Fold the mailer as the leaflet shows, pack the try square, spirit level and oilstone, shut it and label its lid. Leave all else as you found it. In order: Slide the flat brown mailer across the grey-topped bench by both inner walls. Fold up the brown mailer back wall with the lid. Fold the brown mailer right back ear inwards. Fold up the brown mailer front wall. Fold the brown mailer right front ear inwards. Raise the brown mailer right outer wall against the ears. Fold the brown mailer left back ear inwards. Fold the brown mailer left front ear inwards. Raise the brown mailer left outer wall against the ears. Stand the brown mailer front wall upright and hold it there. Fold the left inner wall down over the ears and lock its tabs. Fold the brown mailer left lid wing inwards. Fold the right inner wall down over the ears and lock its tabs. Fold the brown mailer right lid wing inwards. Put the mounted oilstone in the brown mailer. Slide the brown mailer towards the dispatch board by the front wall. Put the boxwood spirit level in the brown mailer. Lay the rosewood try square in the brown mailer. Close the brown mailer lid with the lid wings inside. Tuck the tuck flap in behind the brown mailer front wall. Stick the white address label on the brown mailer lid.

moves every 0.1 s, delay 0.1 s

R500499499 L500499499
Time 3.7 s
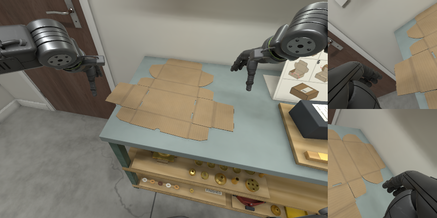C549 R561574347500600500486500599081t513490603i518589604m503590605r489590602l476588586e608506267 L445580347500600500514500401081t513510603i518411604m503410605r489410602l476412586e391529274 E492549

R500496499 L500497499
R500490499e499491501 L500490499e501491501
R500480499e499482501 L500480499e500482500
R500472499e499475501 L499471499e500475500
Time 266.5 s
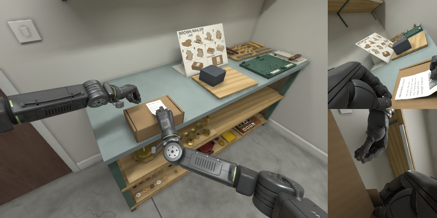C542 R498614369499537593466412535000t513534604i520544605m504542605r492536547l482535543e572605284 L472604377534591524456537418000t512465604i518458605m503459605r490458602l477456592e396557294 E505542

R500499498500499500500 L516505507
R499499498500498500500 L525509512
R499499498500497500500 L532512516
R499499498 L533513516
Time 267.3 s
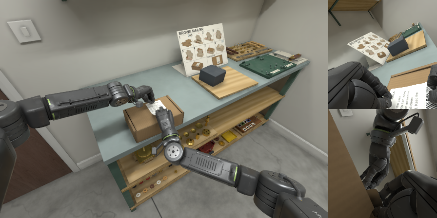C542 R497614369497537593465413534000t512534604i520544605m504541605r492536547l482535543e572605284 L488612385533591523456537418000t512465604i518458605m503459605r490458602l477456592e411563304 E505542

L503516500
L501514499
hold
L501502497t501492497i499506498m501502499
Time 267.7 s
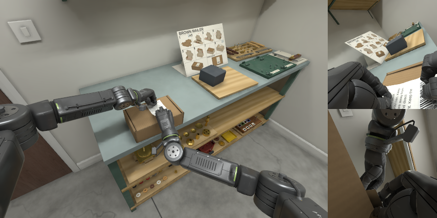C542 R497614369497537593465412534000t512534604i520544604m504541605r492536547l482535543e573605284 L488615386534591524456538419000t512465604i518457606m503459605r490458602l477456592e412567305 E505542

L504495493t503479490i499514494m501506497e498496499
L507493487t505469481i498520490m501509495
L510495482t506469481i499521489
L509501482
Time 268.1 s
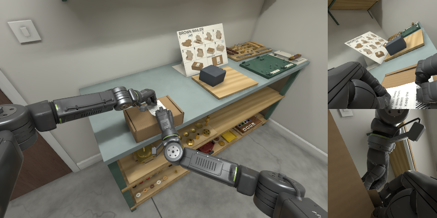C542 R497614369497537593465413534000t512534604i520544604m504541605r492536547l482535543e572605284 L491614382533591524456538418000t511460602i518459605m503459604r490458602l477456592e411567304 E505542

Rt500507498i498496498m501495497 L507508487
L503509493i498518490m501509495
L501507497
R500498499t500504499i500498500m500497499
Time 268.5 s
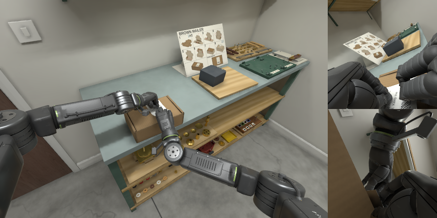C542 R497614369497537593465412534000t512533604i519543604m505541605r492536547l482535543e573605284 L492616380534591524456538419000t511459602i518461604m503458604r490458602l477456592e410570303 E505542

R500497500t500501500i501500500m499500500 Lt505480489i498513494m501508497
R500496501t500499500i501501500m499501500 Lt503489494i500508497m500505498
R500496501i500502500m499501500 Lt502497498i500504499m500503500
R500496501t499502499i500501500m500499499 Lt500504501i499499501m499500501
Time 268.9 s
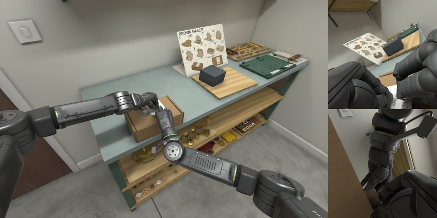C542 R497613370497537593465412534000t513531605i520544604m504543605r492536547l482535543e572605285 L492616380534591525456538419000t512459602i520462604m503458605r490458602l477456592e410570303 E505542

R499496501t499501499i500501500m500500499 Lt500503501m500501501
R499496501t499497499i500505500m499505500 Lt500502500i500499500
R499496500t499490499i500511501m499515500r500499504l500499503
R499495500t499496499i500505500m500508500
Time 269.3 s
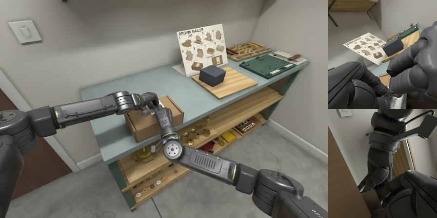C542 R496612370496537593465412534010t513527604i520550605m504548605r492536548l482535543e572604285 L492616380534591525456538419000t511462602i519459605m503458605r490458602l477456592e410570303 E505542

R499495500t499492499i500508501m501509500r500499502l500499502
R499495501m501504500r500500502l501499504
R499496501t499490499i500510500m501509500
R500497500t499492499i500506500
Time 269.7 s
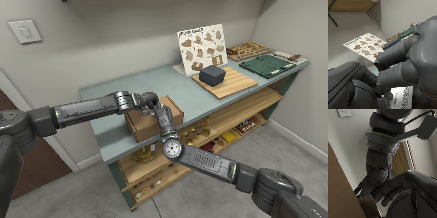C542 R496611371497537593465412534028t513517604i520558605m505558605r492535551l482533548e571604286 L492616380534591525456538419000t511462602i520459605m503458605r490458602l477456592e410570303 E505542

R502498498t499493500r500500502
R504499495l500500502
R505499492t498499500
R505499491t497501500r499500502
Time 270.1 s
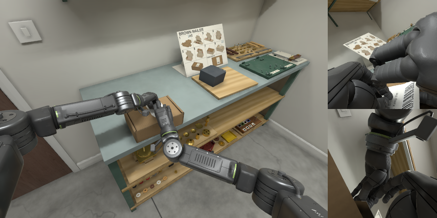C542 R496610370496537593465412534039t515510604i520562605m505562605r492535553l482533550e572604285 L492616380534591524456538419000t511462602i520459605m503459605r490458602l477456592e410570303 E505542

Rt496503500 Lm500500501
Rt496503500r500499501 Li500499500
Rt499504500
Rt501504500
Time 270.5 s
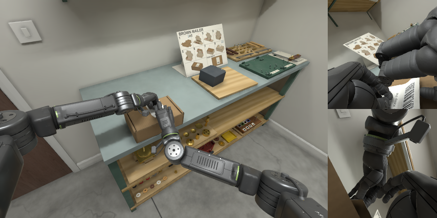C542 R497610368496537593465412534036t511514604i520562605m505562605r492534555l482533550e574605285 L491616380534591525456538419000t511462602i520459605m503458605r490458602l477456592e410570304 E505542

Rr500499501
hold
hold
R500500500 Lt500501500
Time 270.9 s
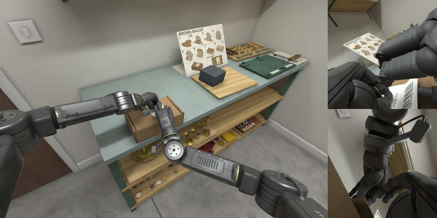C542 R497610368497537593465412534033t512516604i520562605m505562605r492533556l482533550e574605285 L492616380534591525456538419000t511462602i520459605m503458605r490458602l477456592e410570304 E505542

R500501500
hold
R500501500 Lm499499501
Li500501500
hold
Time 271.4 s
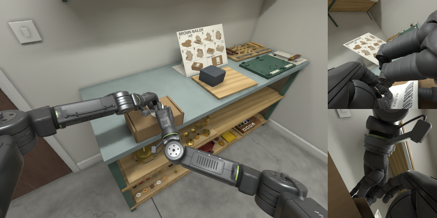C542 R497611368497537593465412534033t512517604i520562605m505562605r492533556l482533550e573605285 L492616380534591524456538419000t511463602i520458605m503458604r490458602l477456592e410570304 E505542

hold
R504498493 Lm500500501
R508496487
R514493484
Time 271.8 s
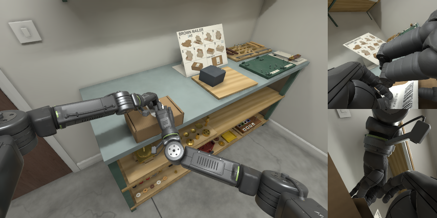C542 R498610367497537593465412534033t512517604i520562605m505562605r492533556l482533550e575605284 L492616380534591524456538419000t511463602i520459605m502458604r490458602l477456592e410570304 E505542

R519489486t500496500i500504500m500503500 L500504499i499501500
R526484494t500491500i500509500m500509500 L502498495
R531480504t500490500i500510500m500509500 L505491490
R533478517 L511490480
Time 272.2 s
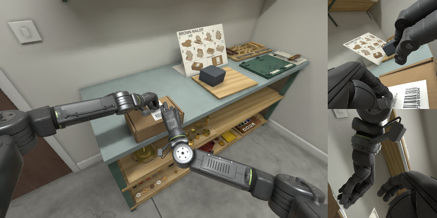C542 R506606364497537593465413534048t512509604i520570605m505570605r492533556l482533550e583603281 L492615379533591524456537418000t511463602i519459605m502458605r490458602l477456592e410570303 E505542

R532477524e520479506 L515491473t501499500m501501500
R527480525 L515498472
R521485521 L512505477
R513491513 L507510486m500501499
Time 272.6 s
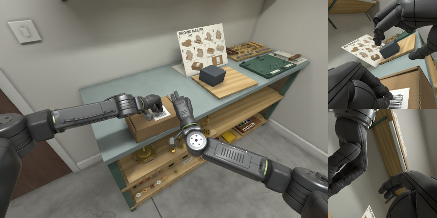C542 R515599372496537593465412534054t512506604i520572605m505572605r492533556l482533550e589597283 L497614370533591524456538418000t511463602i519459605m503458606r490458602l477456592e408572301 E505542

L504514492
L502510497
L501506498
hold
